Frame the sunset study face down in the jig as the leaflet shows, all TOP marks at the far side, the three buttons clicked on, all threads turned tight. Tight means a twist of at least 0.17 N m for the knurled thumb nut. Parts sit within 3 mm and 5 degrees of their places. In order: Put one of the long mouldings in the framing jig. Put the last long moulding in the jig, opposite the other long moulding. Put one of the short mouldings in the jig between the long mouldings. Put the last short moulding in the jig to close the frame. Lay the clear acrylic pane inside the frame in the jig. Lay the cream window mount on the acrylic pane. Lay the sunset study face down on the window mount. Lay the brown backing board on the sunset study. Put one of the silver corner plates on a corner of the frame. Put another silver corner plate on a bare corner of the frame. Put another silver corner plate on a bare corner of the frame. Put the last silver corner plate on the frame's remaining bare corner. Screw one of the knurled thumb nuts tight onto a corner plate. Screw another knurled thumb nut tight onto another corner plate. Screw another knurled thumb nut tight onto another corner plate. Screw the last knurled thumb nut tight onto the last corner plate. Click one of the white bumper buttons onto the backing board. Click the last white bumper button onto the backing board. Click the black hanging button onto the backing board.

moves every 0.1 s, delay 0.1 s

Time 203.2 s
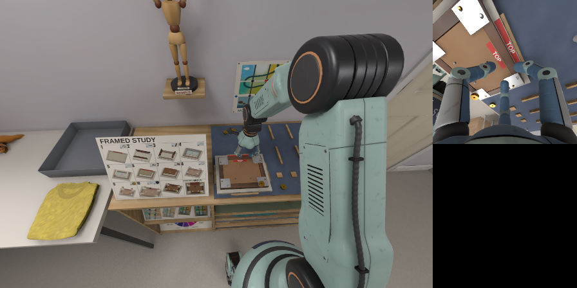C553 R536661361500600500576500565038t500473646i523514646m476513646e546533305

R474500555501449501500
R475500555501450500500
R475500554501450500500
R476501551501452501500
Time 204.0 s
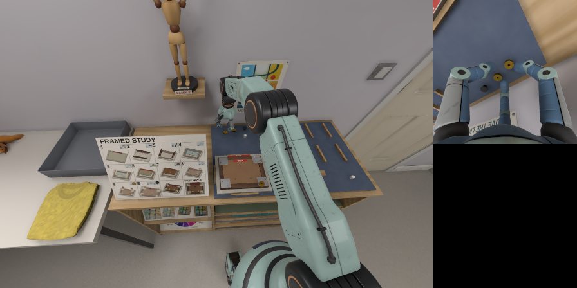C553 R516663404500600499450501586038t500473646i523514646m476513646e536570326

R499509503
hold
hold
hold
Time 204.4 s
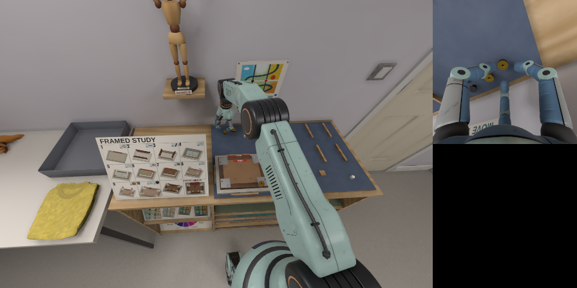C553 R515667406500600499444501583038t500473646i523514646m476513646e535575327

R501500500501490500500
R501501501501477500500
R501501500500465500500
R501501500500456500500
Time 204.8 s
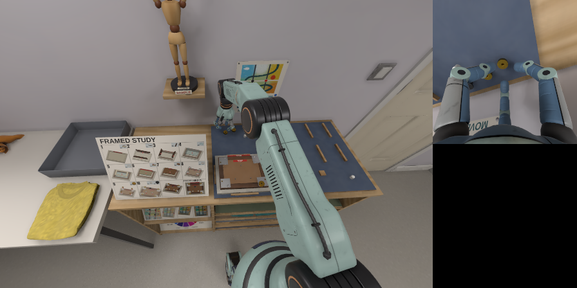C553 R515667407500600500431500572038t500473646i523514646m476513646e535574327

R501500501500452501500
R501501501500452500500
R501501500500452500500
R501501500500451500500
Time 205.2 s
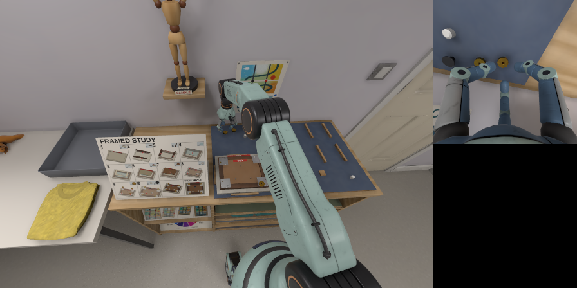C553 R515667407500600500401500511038t500473646i523514646m476513646e535575327

R501501501500451500500
R501501501500451500500
R501500501500451500500
R501501500500452501500
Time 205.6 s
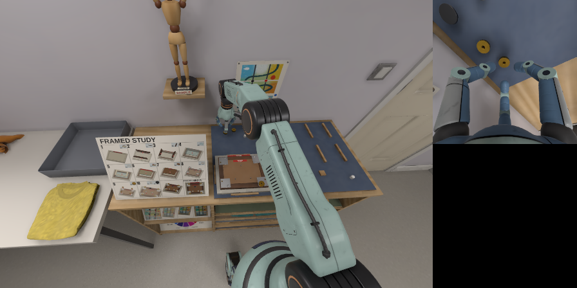C553 R516668407500600500419500441038t500473646i523514646m476513646e535576328

R501502500500452501500
R501504500501455500500
R501512500501471500500
R500521500500487500500
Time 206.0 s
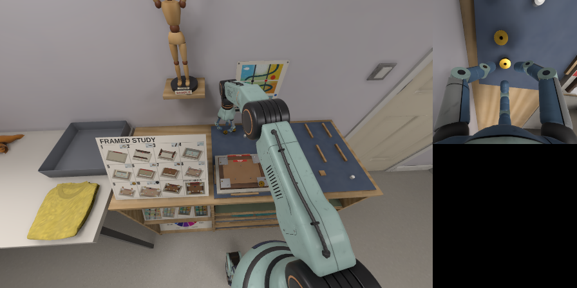C553 R516668407500600500478500403038t500473646i523514646m476513646e535576328

R500522501500496500500
R500516501t500505500i496497500m505498500
R500509500500500500500t500511500i491494500m510495500
Rt500511500i491494500
